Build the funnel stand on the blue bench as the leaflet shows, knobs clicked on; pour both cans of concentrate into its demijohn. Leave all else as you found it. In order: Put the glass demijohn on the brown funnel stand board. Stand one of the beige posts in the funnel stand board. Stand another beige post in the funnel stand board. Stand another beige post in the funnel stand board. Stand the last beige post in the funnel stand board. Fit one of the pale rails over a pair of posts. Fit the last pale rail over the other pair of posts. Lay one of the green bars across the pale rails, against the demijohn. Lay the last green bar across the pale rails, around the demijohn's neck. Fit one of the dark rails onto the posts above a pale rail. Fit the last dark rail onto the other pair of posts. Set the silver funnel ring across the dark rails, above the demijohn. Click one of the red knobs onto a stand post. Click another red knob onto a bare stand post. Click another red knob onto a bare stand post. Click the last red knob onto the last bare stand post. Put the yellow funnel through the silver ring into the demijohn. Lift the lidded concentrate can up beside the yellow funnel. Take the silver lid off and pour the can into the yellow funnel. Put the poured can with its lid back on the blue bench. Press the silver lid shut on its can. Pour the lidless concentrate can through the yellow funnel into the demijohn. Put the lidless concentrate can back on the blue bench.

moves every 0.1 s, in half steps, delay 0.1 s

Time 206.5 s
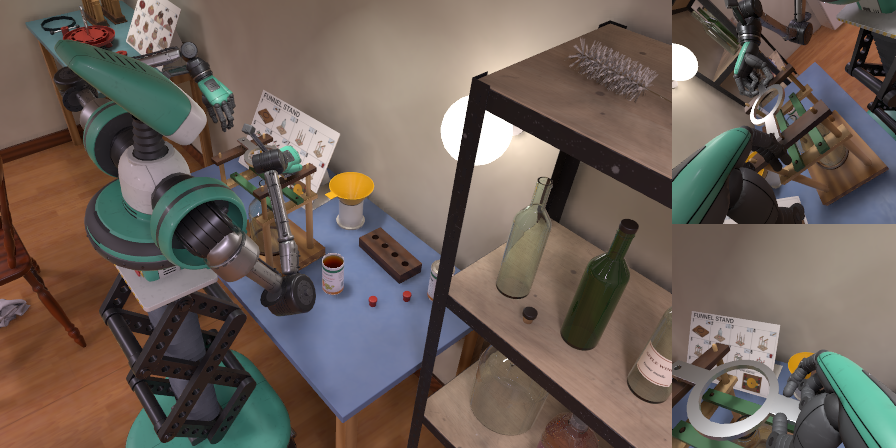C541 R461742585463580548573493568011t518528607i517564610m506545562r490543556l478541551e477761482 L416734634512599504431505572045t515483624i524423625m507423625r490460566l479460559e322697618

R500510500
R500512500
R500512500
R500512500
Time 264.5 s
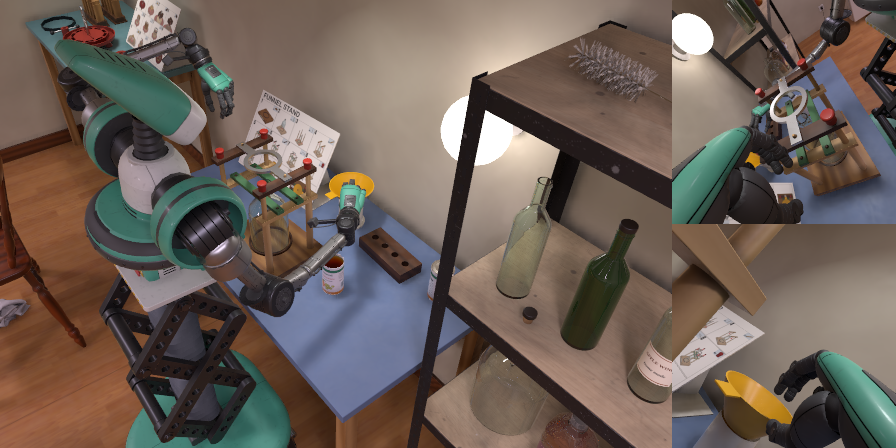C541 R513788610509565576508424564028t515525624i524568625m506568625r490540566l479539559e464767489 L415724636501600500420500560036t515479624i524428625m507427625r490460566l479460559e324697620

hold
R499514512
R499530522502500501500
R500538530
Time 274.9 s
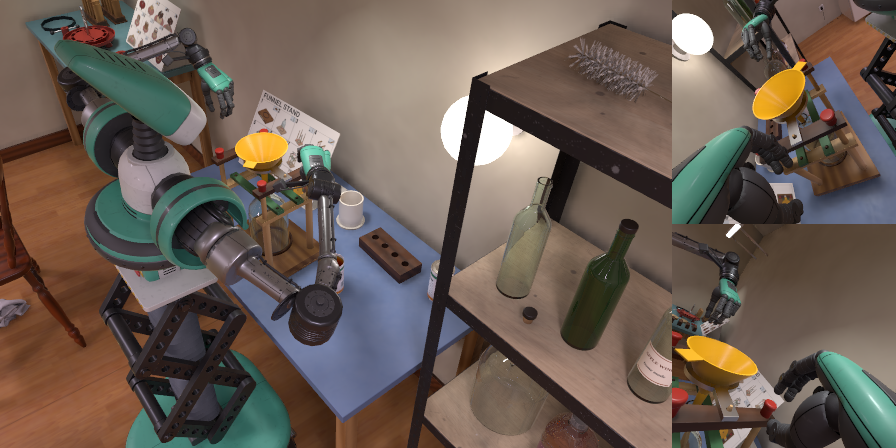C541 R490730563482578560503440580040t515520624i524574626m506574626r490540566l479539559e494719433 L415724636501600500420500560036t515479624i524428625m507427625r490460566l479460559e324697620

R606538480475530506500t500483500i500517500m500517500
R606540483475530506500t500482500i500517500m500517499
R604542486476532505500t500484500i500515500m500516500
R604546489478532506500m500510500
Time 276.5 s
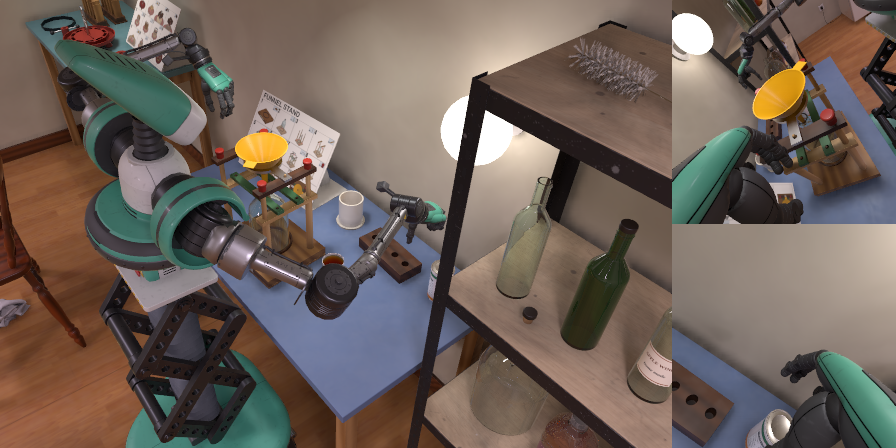C541 R568776552501599513579492561087t515495624i524598626m506598626r490540566l479539559e502729459 L415724636501600500420500560036t515479624i524428625m507427625r490460566l479460559e324697620

R573584483483536502500
R559584485484532501500
R540572490487526500500
R522550494493518500500
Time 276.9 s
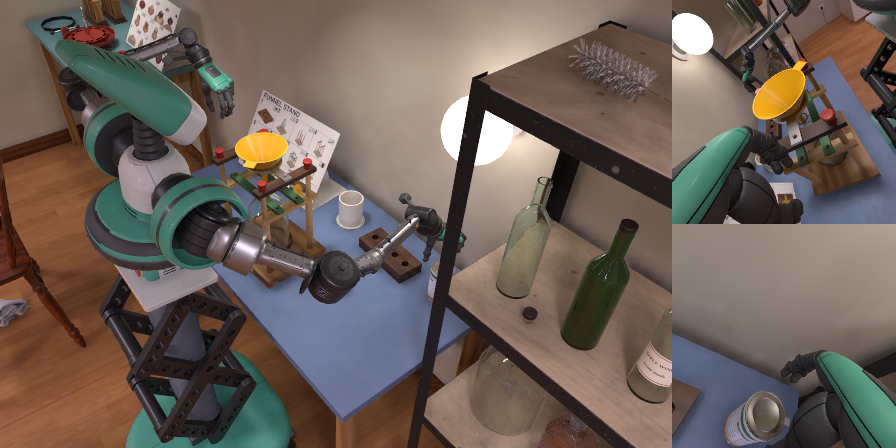C541 R581793548499600501591500541087t515495624i524598626m506598626r490540566l479539559e503732473 L415724636500600500420500560036t515479624i524428625m507427625r490460566l479460559e324697620

R507526500496508499500
R500508500
hold
hold
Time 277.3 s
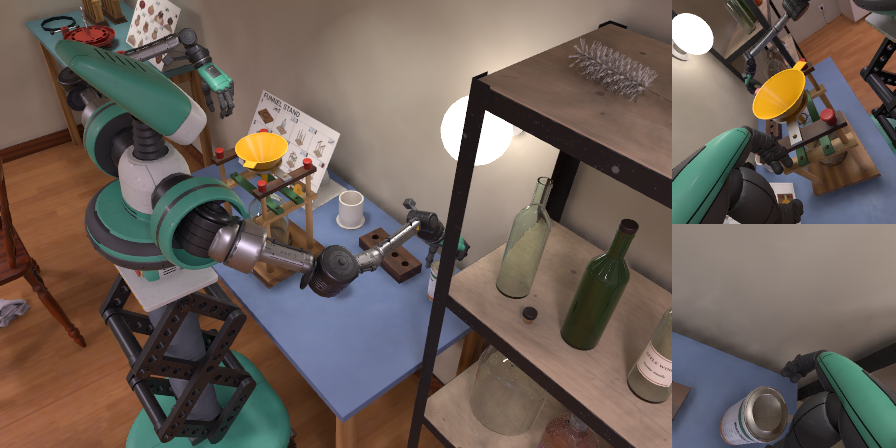C541 R581795547500600500592500540087t515495624i524598626m506598626r490540566l479539559e502733475 L415724636501600500420500560036t515479624i524428625m507427625r490460566l479460559e324697620

hold
hold
R502500501
hold
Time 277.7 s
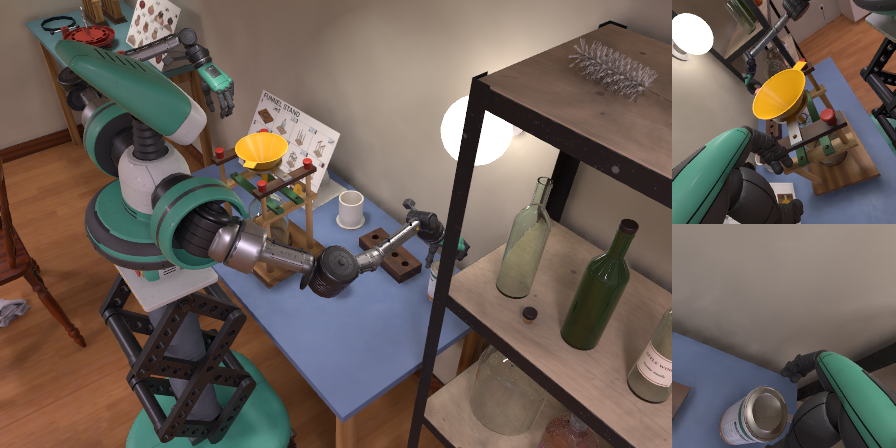C541 R581795548500600500592500540087t515495624i524598626m506598626r490540566l479539559e502733475 L415724636501600500420500560036t515479624i524428625m507427625r490460566l479460559e324697620

hold
hold
R500518500
R499534502
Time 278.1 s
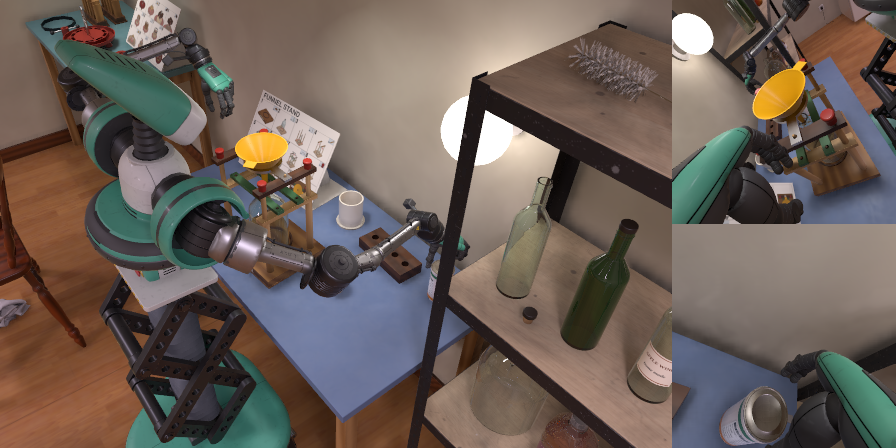C541 R581797548500600500592500540087t515495624i524598626m506598626r490540566l479539559e502733476 L415724636501600500420500560036t515479624i524428625m507427625r490460566l479460559e324697620

R499546502500502500500
R500544503t500502500i500498500m500498500
R500542500t500508500i500493500m500492500
R500534500t500512500i500489500m500489500
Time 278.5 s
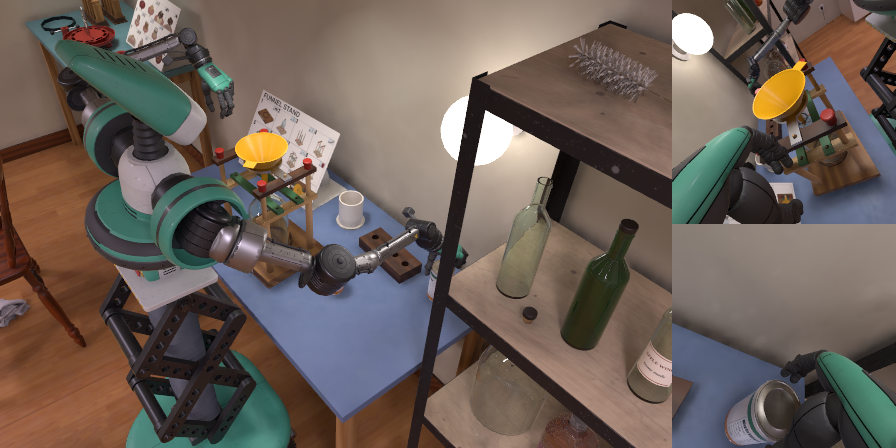C541 R581805548500600500592500539081t515499625i524595626m506595626r490540566l479539559e500736480 L415724636501600500420500560036t515479624i524428625m507427625r490460566l479460559e324697620

R501518498t500511500i500489500m500489500
R500506500t500511500i500489500m500488500
Rt500510500i500490500m500489500
Rt500506500i500499500m500498499r500500499
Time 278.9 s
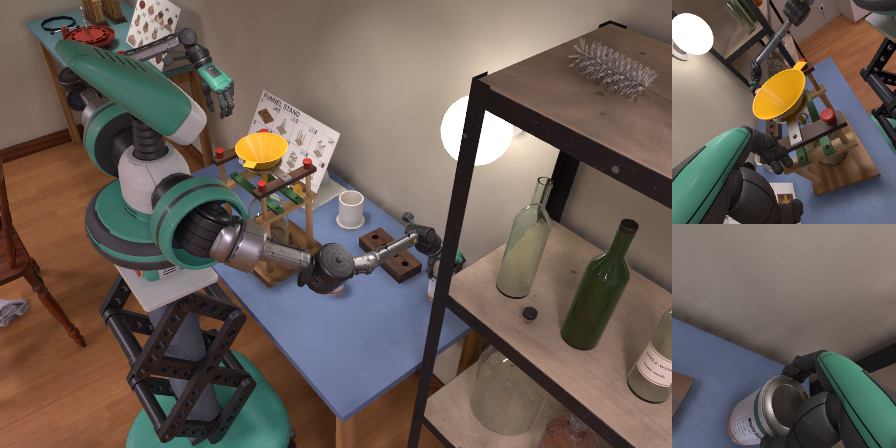C541 R581808548500600500592500539060t515508625i524583626m506583626r490540566l479539559e500737481 L415724636501600500420500560036t515479624i524428625m507427625r490460566l479460559e324697620

Rt501517498i499494499m500494498r500500497l500500498
Rt502529496i498489499m500489497
Ri499487499m500487497r500500497l501500497
Rt502530494i499483498m500484496r500500497
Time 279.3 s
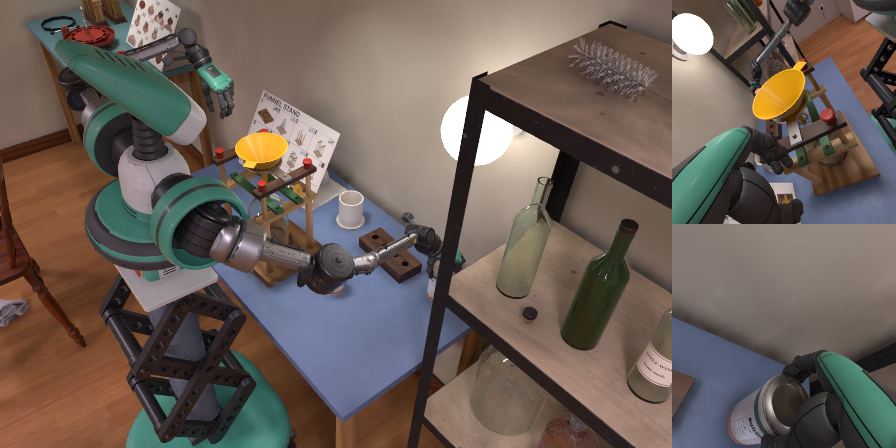C541 R581808548500600500592500539058t515511624i524584625m506584625r490540563l479540557e500737481 L415724636501600500420500560036t515479624i524428625m507427625r490460566l479460559e324697620

Rr500500497l501501498
Rm500484497r500500497l500500498
Rr500500497l500500498
hold
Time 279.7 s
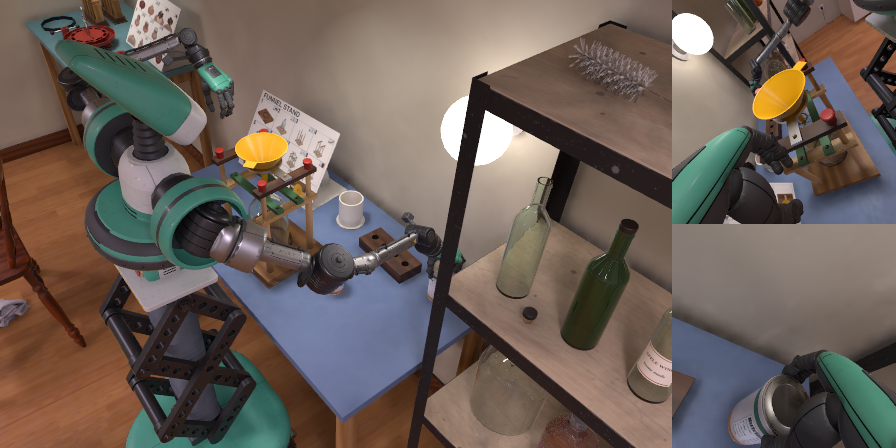C541 R581808548500600500592500539058t515511624i524583625m506583625r490540559l479540554e500737481 L415724636501600500420500560036t515479624i524428625m507427625r490460566l479460559e324697620

Rt502530495i498484498m500485497r500501498l500501498
hold
hold
Rr499501498l500501499
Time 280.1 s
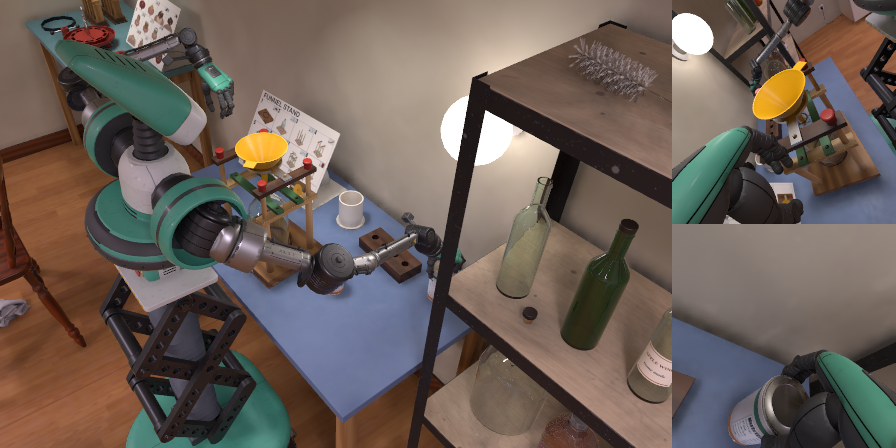C541 R581808548500600500592500539058t515511624i524583625m506583625r490541558l479541552e500737481 L415724636501600500420500560036t515479624i524428625m507427625r490460566l479460559e324697620

hold
hold
R498480499r500502499l500500499
R497462500
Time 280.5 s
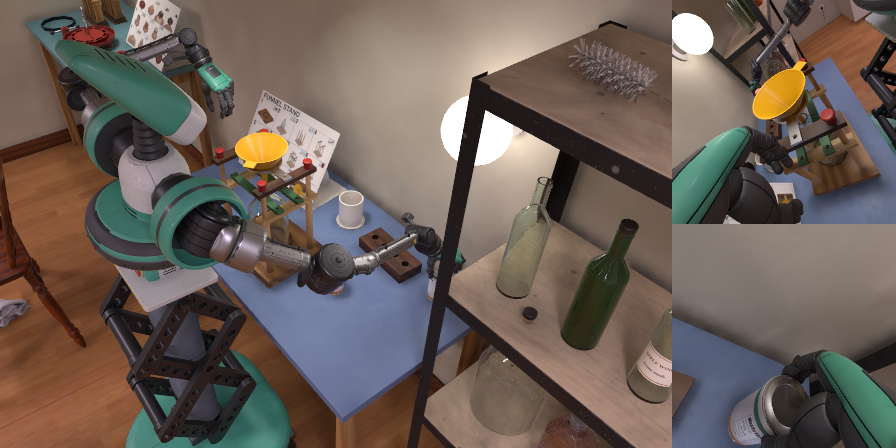C541 R581807548500600500592500539058t515511624i524583625m506583625r490542556l478542551e500737480 L415724636500600500420500560036t515479624i524428625m507427625r490460566l479460559e324697620

R492438504e513480470
R481422508500502500500
R464408518502504501500
R449402527502506501500
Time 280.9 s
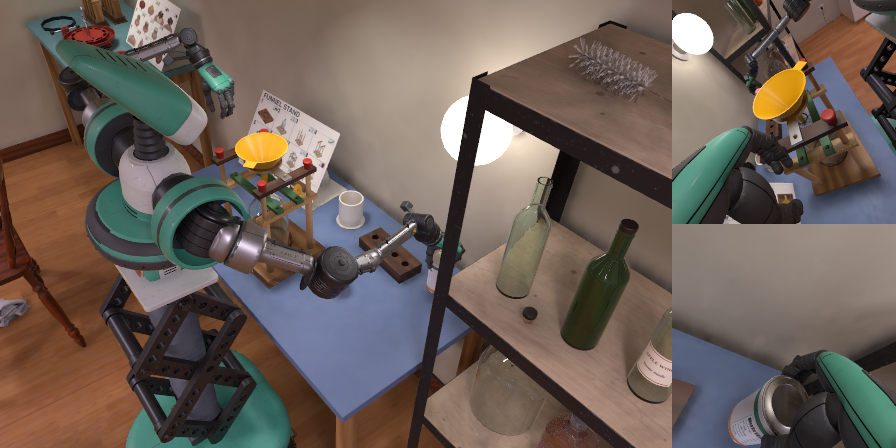C541 R577791550500600501593500537058t515511624i524583625m506583625r490543556l478542551e502733474 L415724636500600500420500560036t515479624i524428625m507427625r490460566l479460559e324697620

R438402528
R433404529499504502500
R430406529500504503500
R427406530500506503500e510478497
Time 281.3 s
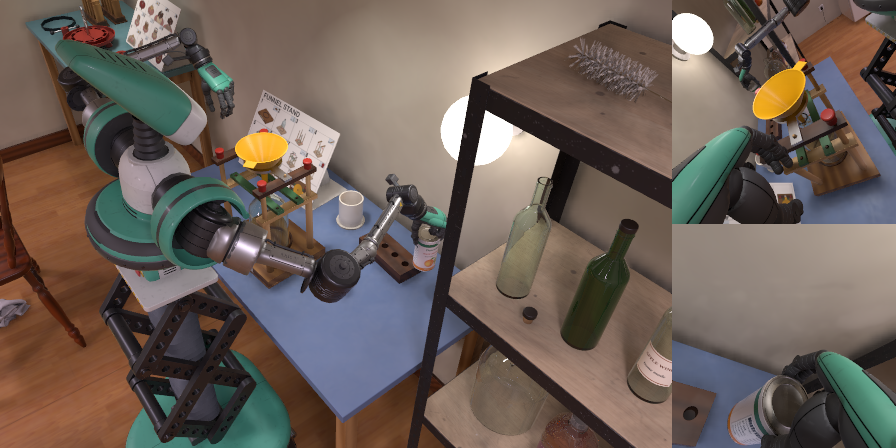C541 R565775555500600501594500534058t515511624i524583625m506583625r490543556l478542551e503730469 L415724636500600500420500560036t515479624i524428625m507427625r490460566l479460559e324697620

R425408529e510476503
R424410527499504502500e509478512
R423412532e507482520
R423412532500502500500e508480529
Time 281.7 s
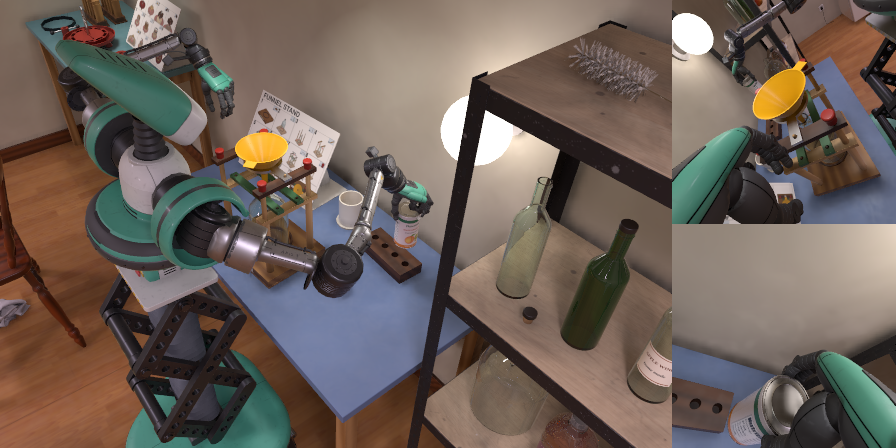C541 R550758561500600501595500531058t515511624i524583625m506583625r490543556l478542551e505726471 L415724636500600500420500560036t515479624i524428625m507427625r490460566l479460559e324697620

R420414532499502502500e508480536
R419414534499502502500e507478543
R418418535499502502500e505476549
R418420538
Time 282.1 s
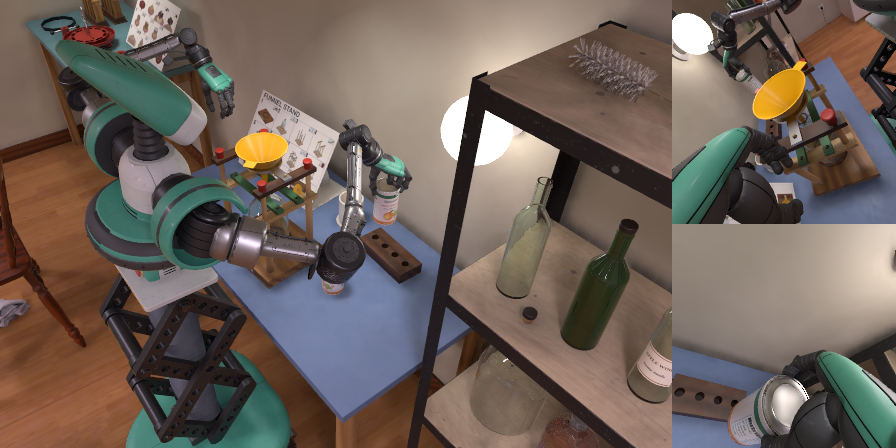C541 R533740568499600501596500530058t515511624i524583625m506583625r490543556l478542551e506722479 L415724636500600500420500560036t515479624i524428625m507427625r490460566l479460559e324697620

R418420541
R417422542
R416424547e499444564
R418428551e499420557
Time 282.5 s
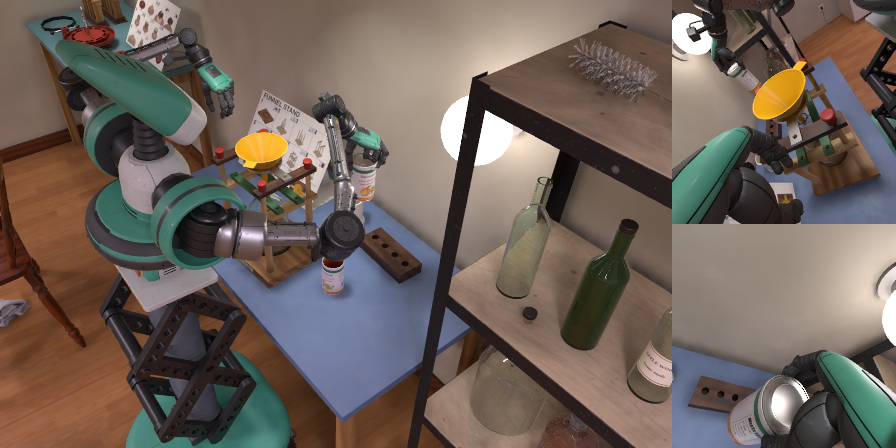C541 R518727576499600501596501530058t515511624i524583625m506583625r490543556l478542551e506715492 L415724636500600500420500560036t515479624i524428625m507427625r490460566l479460559e324697620

R420432555e493406558
R419438559e483404562
R422444569e473402562
R426450577e461402564
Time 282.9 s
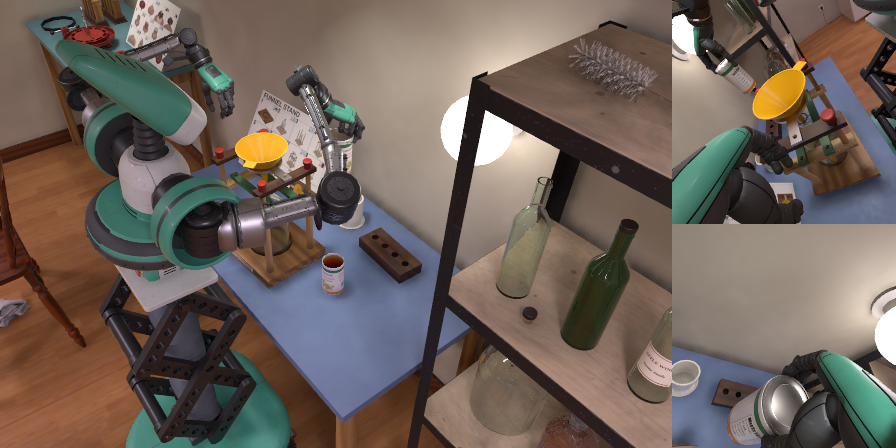C541 R501713590499600500596501530058t515511624i524583625m506583625r490543556l478542551e503696504 L415724636500600500420500560036t515479624i524428625m507427625r490460566l479460559e324697620

R434462586500498500500e449412570 Le498502499
R444474590e439426569
R461486578e444450560
R475494559501498498500
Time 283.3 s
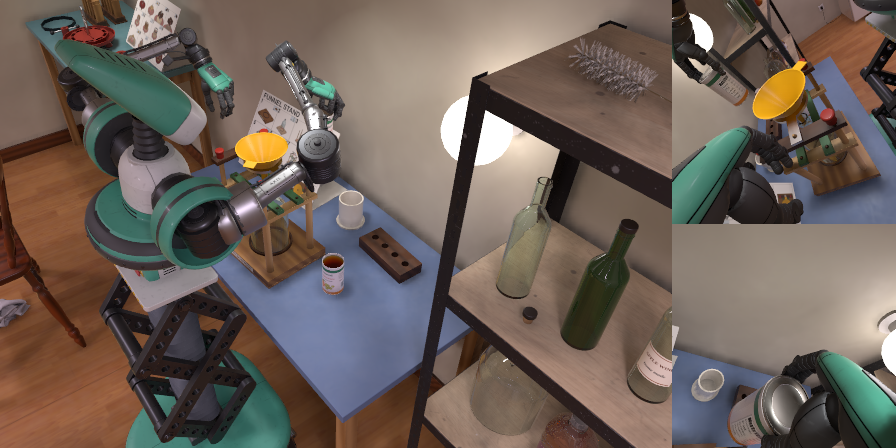C541 R490710607500600499595500530058t515511624i524583625m506583625r490543556l478542551e492681518 L415724636500600500420500560036t515479624i524428625m507427625r490460566l479460559e324697620

R491498531
R499498512
hold
hold
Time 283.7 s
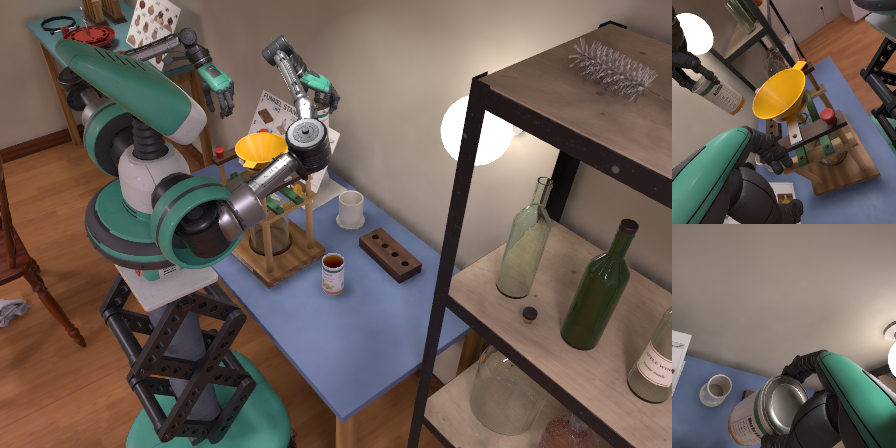C541 R490710610500600500595500531058t515511624i524583625m506583625r490543556l478542551e489680521 L415724636500600500420500560036t515479624i524428625m507427625r490460566l479460559e324697620

hold
hold
hold
hold
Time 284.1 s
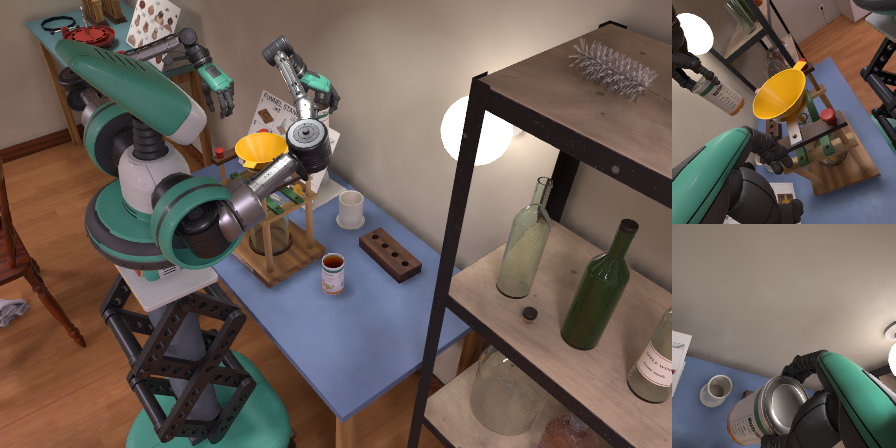C541 R490710610500600500595500531058t515511624i524583625m506583625r490543556l478542551e489680521 L415724636501600500420500560036t515479624i524428625m507427625r490460566l479460559e324697620

R500496497 L501484498
L502468501
L503452502
Rt503530494 L505444504
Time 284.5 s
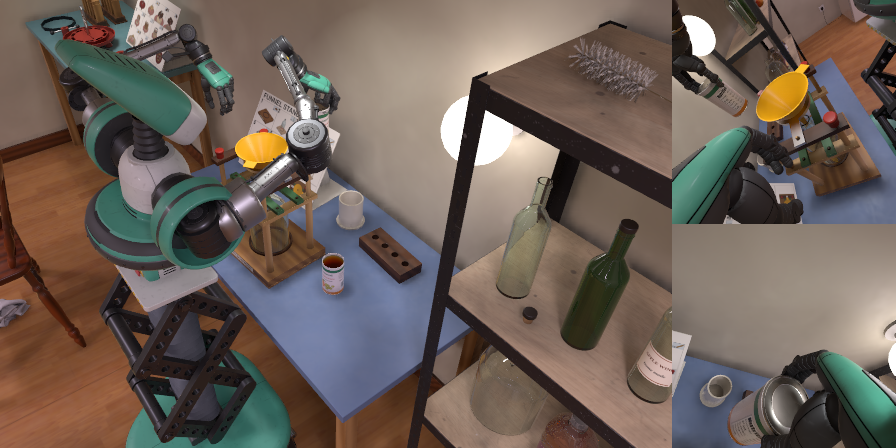C541 R490710610500600500595500531058t515511624i524583625m506583625r490543556l478542551e489680521 L415718636501600500420501560036t515479624i524428625m507427625r490460566l479460559e326697621

L503448502
L502460501
L500478500
L498492499
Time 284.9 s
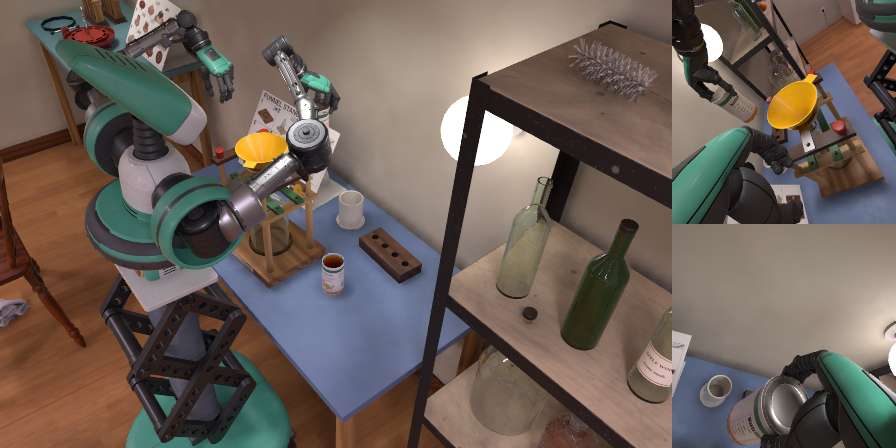C541 R490710610500600500595500531058t515511624i524583625m506583625r490543556l478542551e489680521 L416711637501600500420501560036t515479624i524428625m507427625r490460566l479460559e329698624

hold
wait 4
Lt500503501i500495501m500498500r500500501
Lt500513502i499487502m499490502r500502512l501502505
Lt500524501i498475501m498478502r498488541l501500526
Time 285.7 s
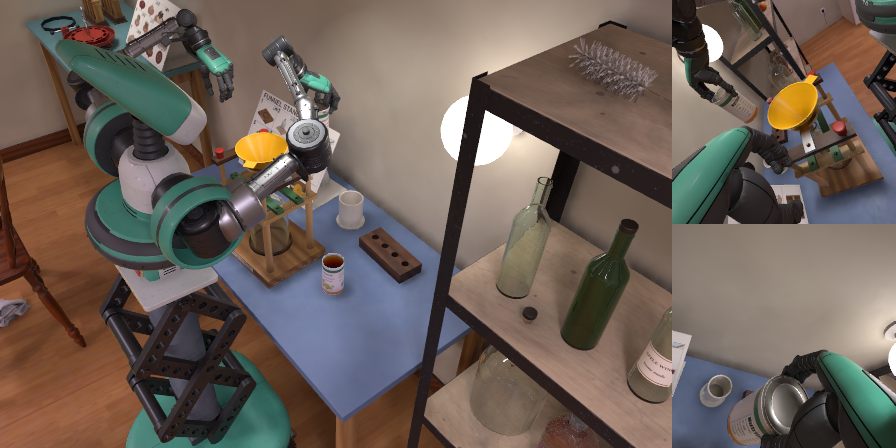C541 R490710610500600500595500531058t515511624i524583625m506583625r490543556l478542551e489680521 L416711637501600500420501560046t515484625i524422626m507424626r490461570l479461560e329698624

Lt500527498i497476499m498477501r497454553l497477546
Lt500520497m498478499r497436539l490443539
Li499491498m499486498r499448513l491438515
Lr501477500l497463497
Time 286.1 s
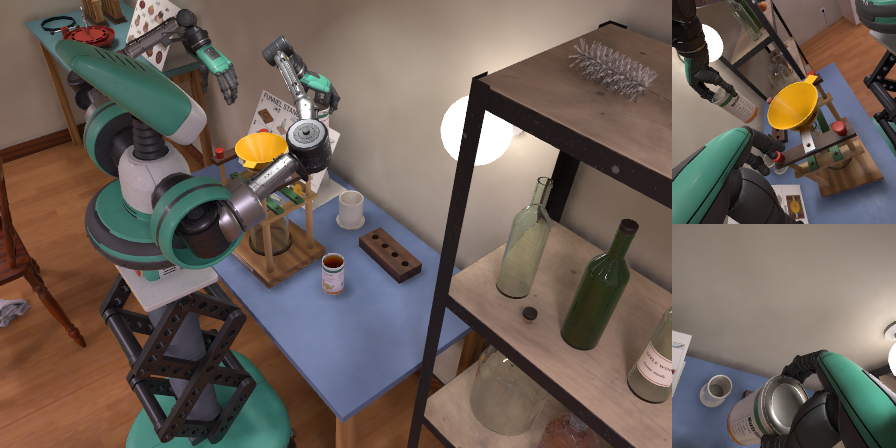C541 R490710610500600500595500531058t515511624i524583625m506583625r490543556l478542551e489680521 L416711637501600500420500560096t515511623i521397625m504395626r487399623l471405607e329698624

Lr501491498l501485494
Lr500496499l501494497
hold
hold
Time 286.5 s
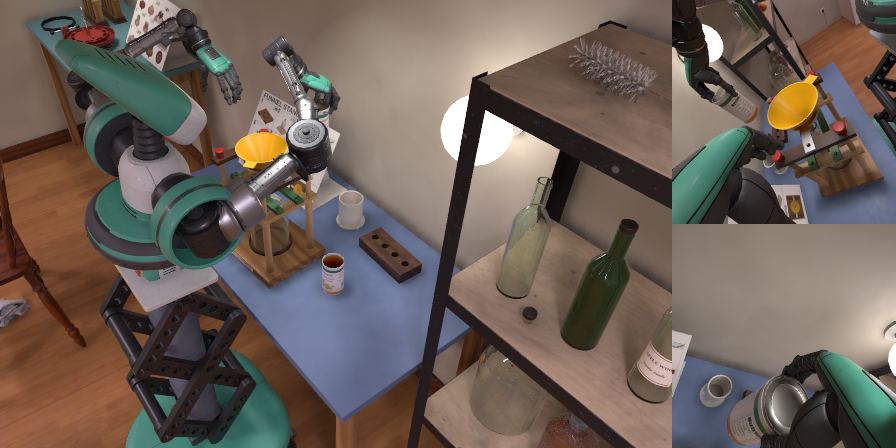C541 R490710610500600500595500531058t515511624i524583625m506583625r490543556l478542551e489680521 L416711637501600500420501560096t515512623i521396625m504393625r488393622l472396603e329698624

hold
L504500498498498499500
L519502495494490498500
L542508492487480497500
L565514487478470496500
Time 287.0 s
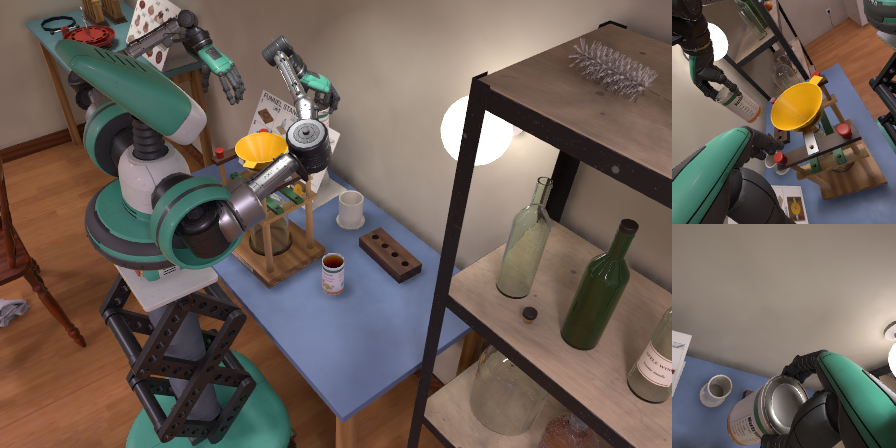C541 R490710610500600500595500531058t515511624i524583625m506583625r490543556l478542551e489680521 L420711636502600496416504554096t515512623i521396625m504393625r487393622l472396602e331698624

L589518482466458495500
L608518477456450494500
L620518471446444492500e539528518
L627516469436440491500e539536518
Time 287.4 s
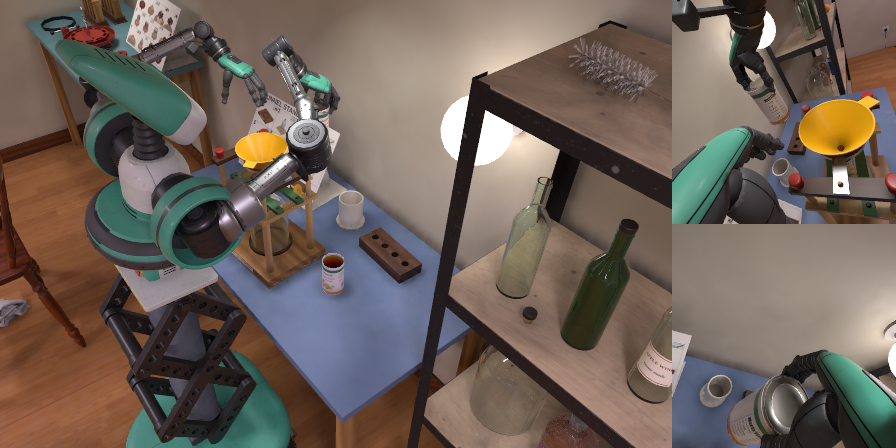C541 R490710610500600500595500531058t515511624i524583625m506583625r490543556l478542551e489681521 L444715630513592464403520515096t515512623i521396625m504393625r487393622l472396602e338701629

L626514470426438491500e539542515
L619508475420440489500e537544511
L609506483417442490500e531548506
L594504489419448491500e526546502
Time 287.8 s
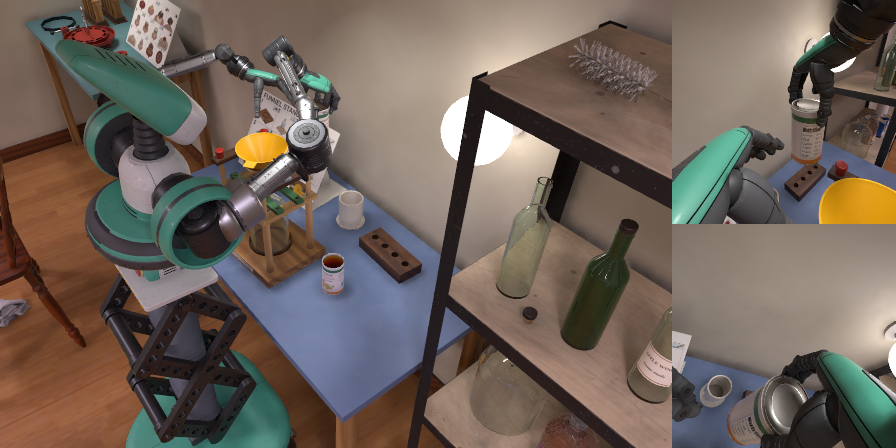C541 R490710610500600500595500531058t515511624i524583625m506583625r490543556l478542551e489681521 L468716625539560430408519465096t515512623i521396625m504393625r487393622l472396602e346711631

L578502497424456490500e523544500
L559502502433464492500e520540497
Rt501530495 L542502504446472492500e511534496
R498496499 L526500505464480495500e508522496
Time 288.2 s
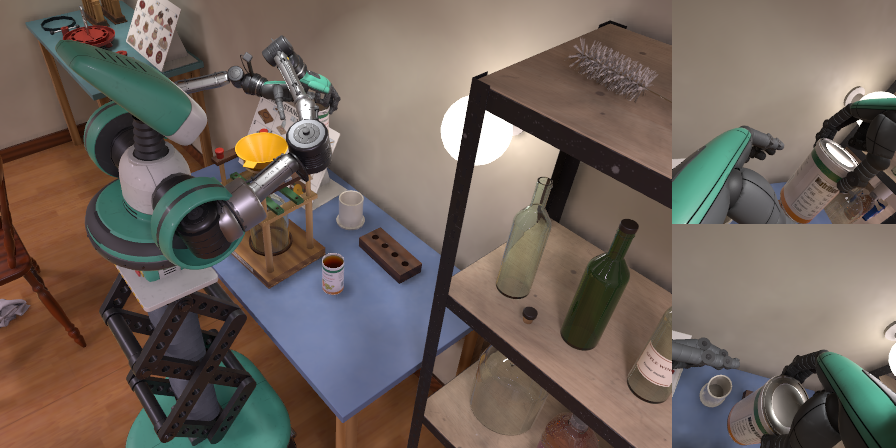C541 R490710610500600500595500531058t515511624i524583625m506583625r490543556l478542551e489681521 L480715625558525422419503441096t515512623i521396625m504393625r487393622l472396602e351719631

L513500503480490497500
hold
hold
hold
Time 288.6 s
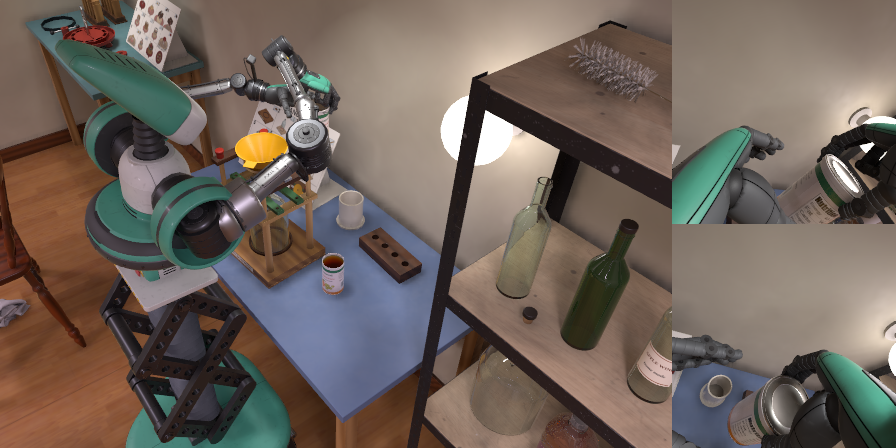C541 R490710610500600500595500531058t514511624i524583625m506583625r490543556l478542551e489681521 L481715625560520423421500439096t515512623i521396625m504393625r487393622l472396602e351720630

hold
hold
L498498499
L497498498
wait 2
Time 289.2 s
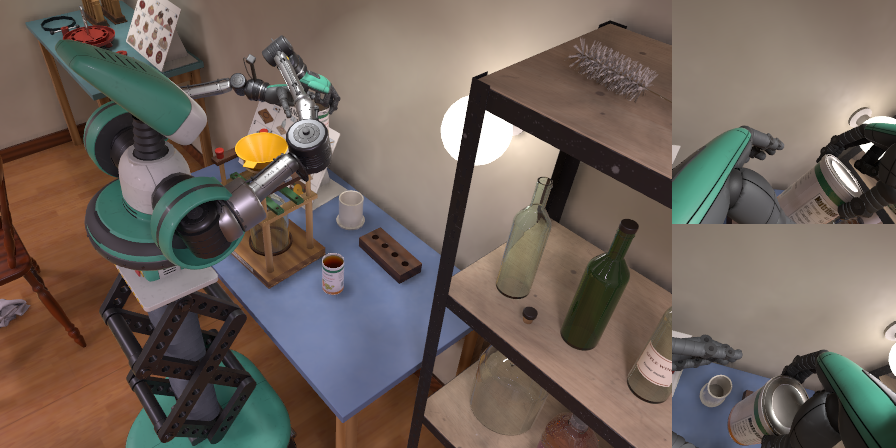C541 R490710610500600500595500531058t514511624i524583625m506583625r490543556l478542551e489681521 L481715625560521423421500439096t515512623i521396625m504393625r487393622l472396602e351720630

hold
hold
hold
hold
hold
hold
Rt503530494i498484498
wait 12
L506500482500498500500t500493502i500505501m500505500r500505500l500503502
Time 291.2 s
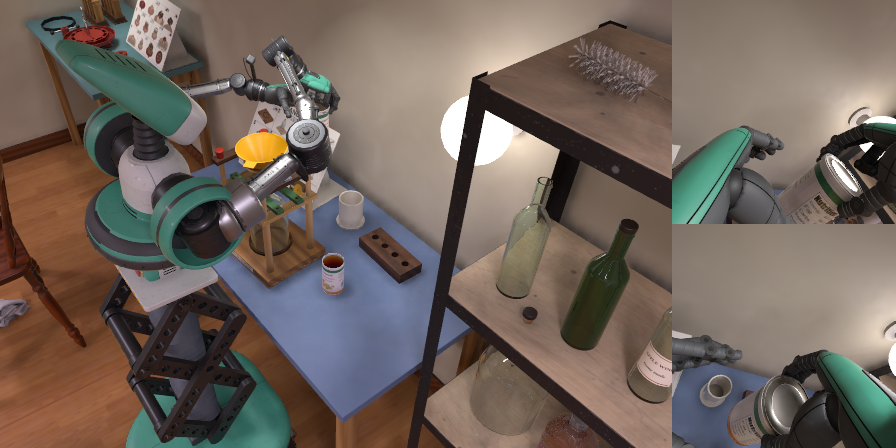C541 R490710610500600500595500531058t515511624i524583625m506583625r490543556l478542551e489681521 L481715625560521423421500439096t515512623i521396625m504393625r487393622l472396602e351720630

L511500466i500505501
L517502455t500494501i500503500m500505500r500504500
L521504456i500498499m500505500r500504500l500503502
L526506459501500498500
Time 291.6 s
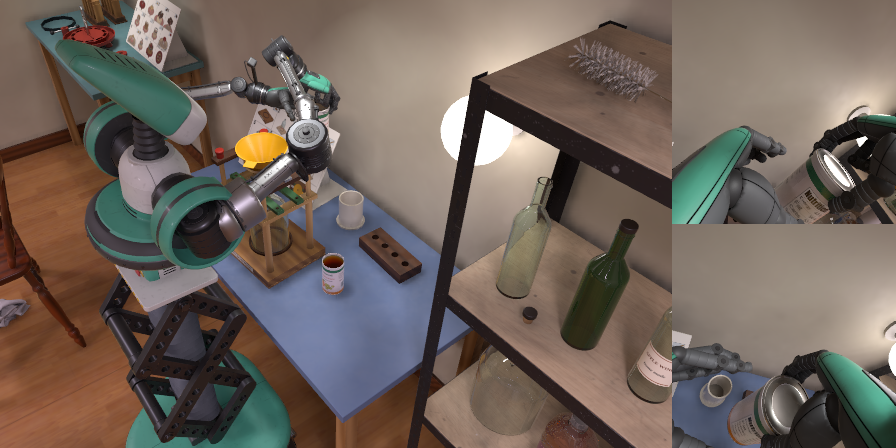C541 R490710610500600500595500531058t515511624i524583625m506583625r490543556l478542551e489681521 L484716619561521423422500438088t515505625i521405627m504399625r487398622l472399604e353720631

L526508462t500497500i500499498m500505500r500505500l501504502
L524508468t500492500i500491498m500509500r500509500l501507503
L518506473t500489500m500512500r500511500l501509504
L511504483t500489500m500512500r500511500l500509503
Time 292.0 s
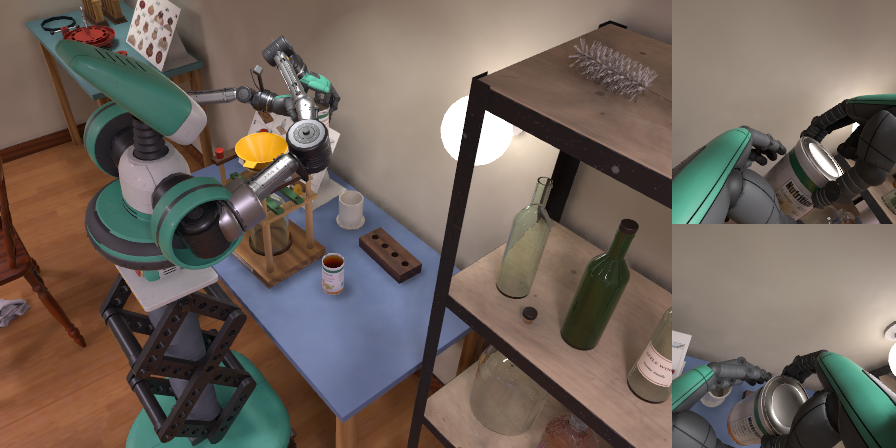C541 R490710610500600500595500531058t515511624i524583625m506583625r490543556l478542551e489681521 L490718611561521423421500438079t515497625i521397625m504410625r488409622l473407608e357721632

Lt500489500m500512500r500511500l500510501
Lt500490500m500501500r500512500l500511500
Lt500498500i500501500m500501500r500495500l500501500
Lt500486499i500506502m500504499r500493500l500490499
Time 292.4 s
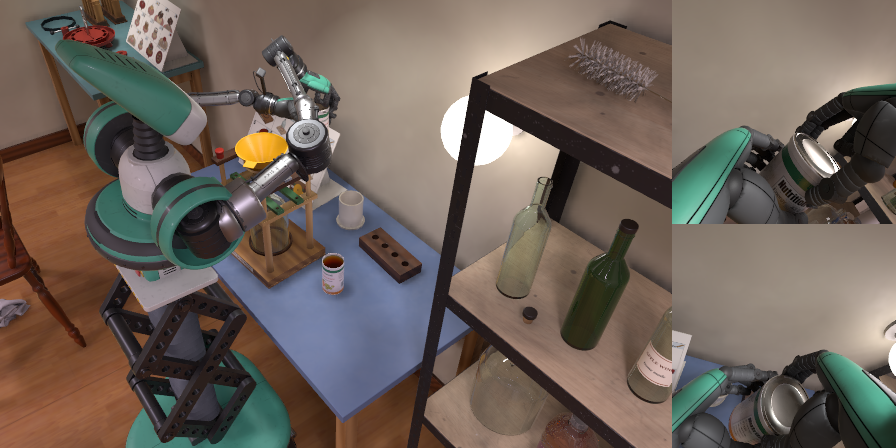C541 R490710610500600500595500531058t515511624i524583625m506583625r490543556l478542551e489681521 L490718611561521423422501438070t515491625i521398625m504415626r487418622l473420610e358720632

Lt501476497i500511503m500508499l500490499
Lt502473496i500511502m500510498r500499500
Lt502474495i500510501m500514498r500503500
Lt502475495i500507500m500516497l500503501
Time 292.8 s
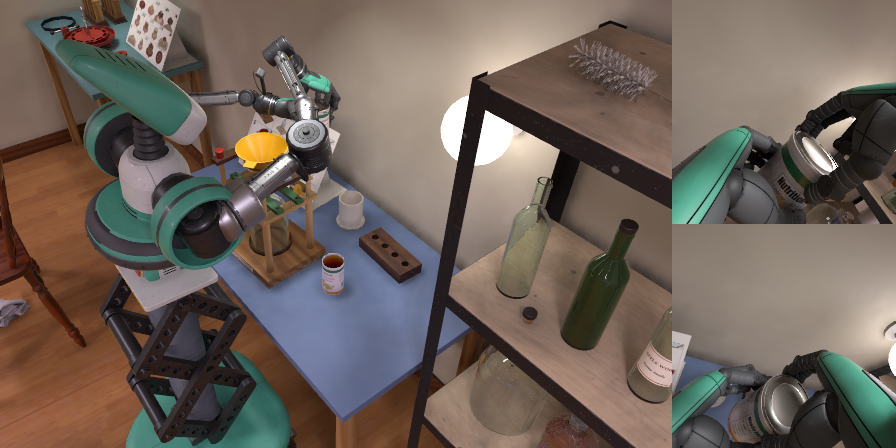C541 R490710610500600500595500531058t515511624i524584625m506584625r490543556l478542551e489681521 L490718610561521423421501438060t515486624i521411628m504413626r487412622l473409609e358720632

Lt502474495m500517497r500503500
Lr500503500
Li500503500
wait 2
R497498498t500515499i499491500m500492499
Rt499500500i500499500m500499500
R498498499t500499500i500501500m500501500
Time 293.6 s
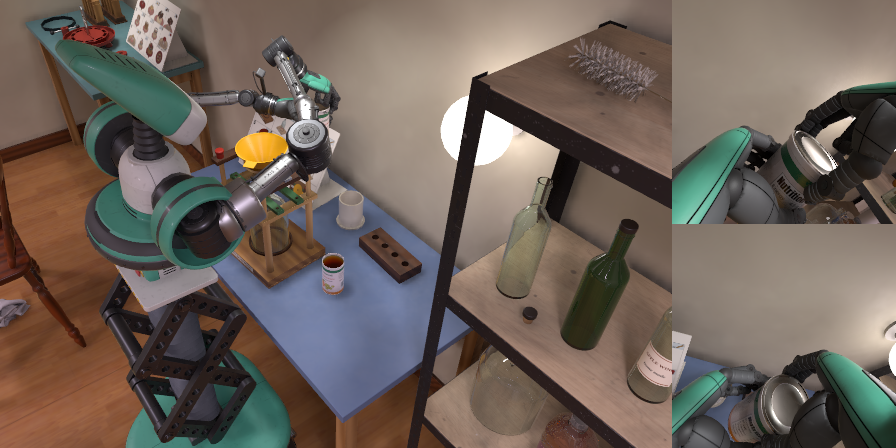C541 R490710610500600500595500531060t515510624i524585626m506585626r490543556l478542551e489681521 L490718610561521423421501438059t515487624i521412628m504413625r487413622l472412610e358721632

Rt500499500i500501500m500501500
Rt500498500i500501500m500501500
Rt500497500i500502500m500502500
Rt500491500i499508500m500508500r500499504l500499503
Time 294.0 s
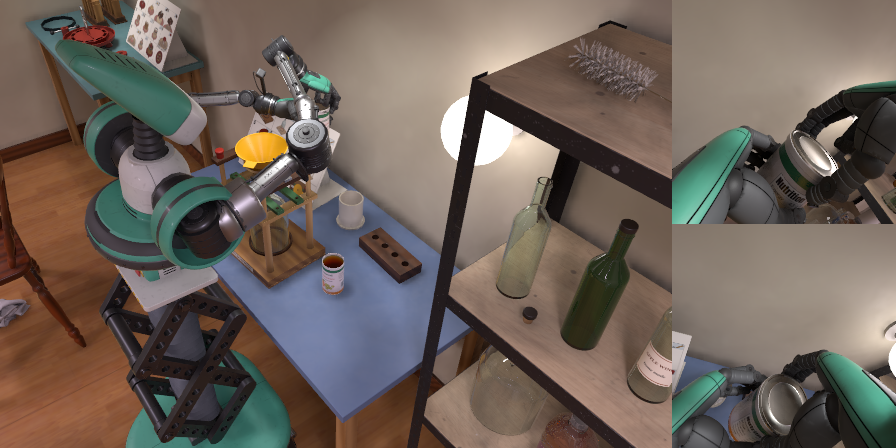C541 R490710610500600500595500531066t515507624i524588625m506588626r490543556l478542551e489681521 L490718610561521423422500438058t515486624i520412628m503413625r487413622l472412610e358721632

Rt500491500i499511500m500509500
Rt500494500i500506500m500505500r500497504l501498506
Ri500499500r500499505
Rm500499500r500499505l500500503
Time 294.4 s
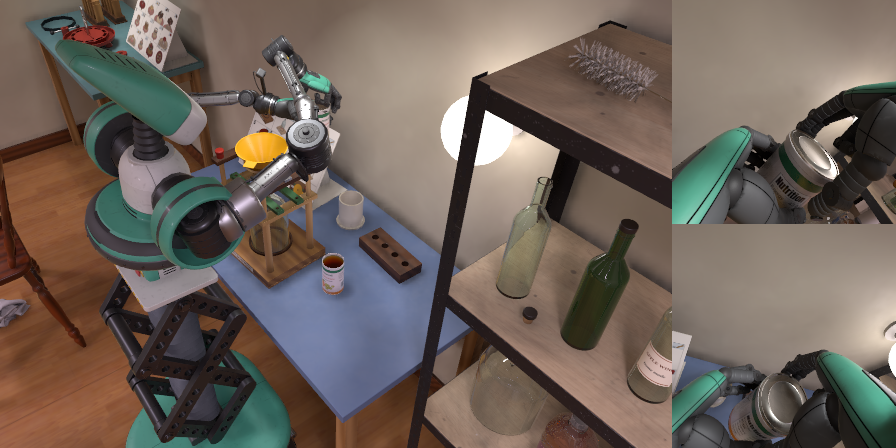C541 R490710610500600500595500531081t515499624i524596626m506594626r490540561l479539556e489681521 L490718611561521423422500438058t515486624i520412628m503413625r487413622l472412610e358721632

Rt500501500r500500504l500500502
Ri500499500l500500502
Rr500500502
Rr500500501l501500501
hold
R498494499
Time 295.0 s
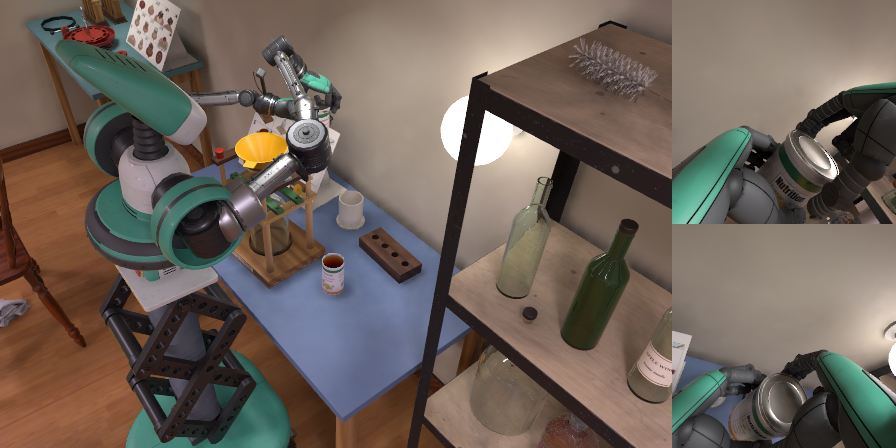C541 R490710610500600500595500531078t515500624i524593626m506594626r490540566l479539559e489681521 L490718610561521423422500438058t515486624i520412628m503413625r487413622l472412610e358721632

R498488499
R498482499
R498480499
R498484499
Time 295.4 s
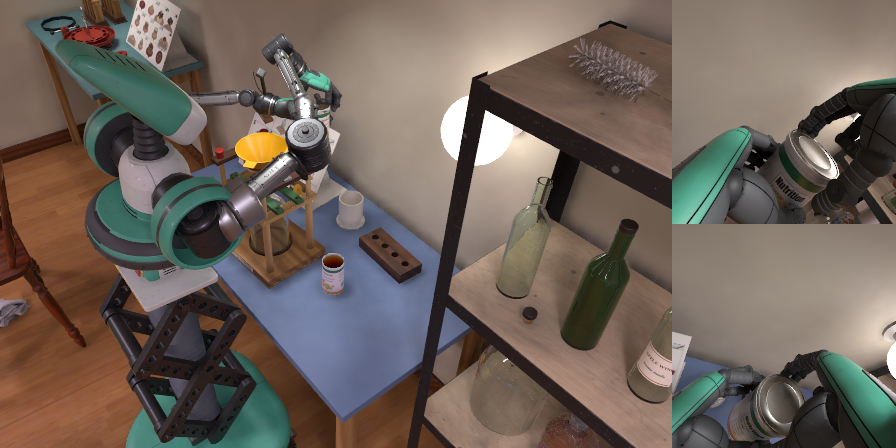C541 R490708610500600500595500531078t515500624i524593626m506594626r490540566l479539559e488679521 L490718610561521423422500438058t515486624i520412628m503413625r487413622l472412610e358721632

hold
R500496497
Lt501475495r501503499
hold
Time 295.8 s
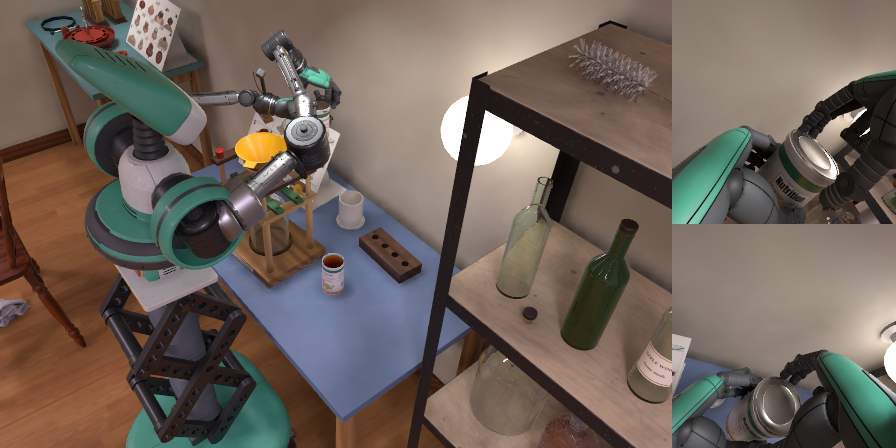C541 R490706610500600500595500531078t515500624i524593626m506594626r490540566l479539559e488679521 L490718610561521423422500438058t515486624i520412628m503413625r487413622l472412610e358721632

hold
hold
Lt500475495m502517497r500504500
R500500497
hold
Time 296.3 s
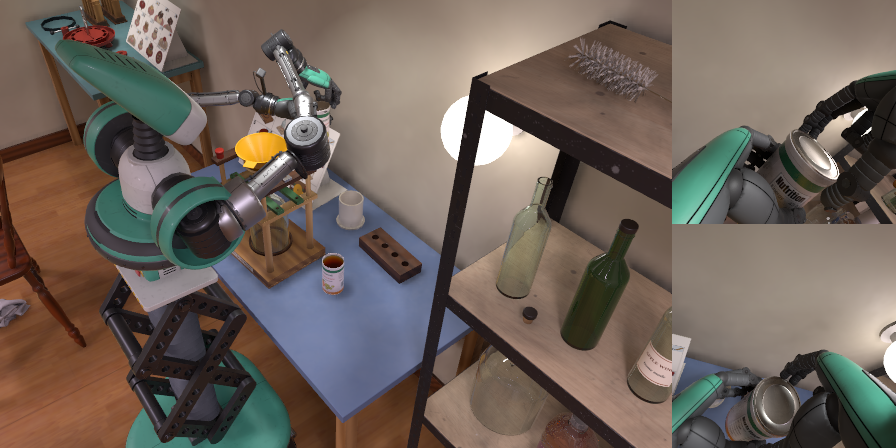C541 R490706610500600500595500531078t515500624i524593626m506594626r490540566l479539559e488679521 L490718610561521423422500438058t515486624i520412628m504413625r487413621l472412610e358721632

hold
hold
R498502503497500498500t500503500i500498500m500498500
R497502508494500495500t500509500i500492500m500492500
